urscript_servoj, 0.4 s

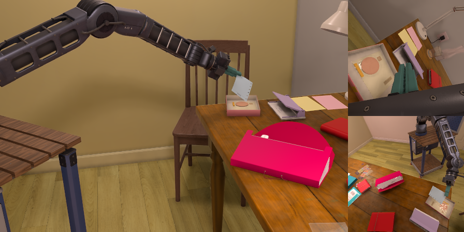R joints -68 67 11 55 -97 31 -147, 581 971 156, 66 59 -46, 55 4 83, 1. Camera 1287 -644 689, -50 78 -38, 85 53 -4
servoj([-1.1788, 1.1634, 0.1884, 0.9518, -1.6960, 0.5482, -2.5634])
rq_move(252)

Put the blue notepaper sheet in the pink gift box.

servoj([-1.1986, 1.2552, 0.2428, 0.8100, -1.6510, 0.5377, -2.6796])
rq_move(255)
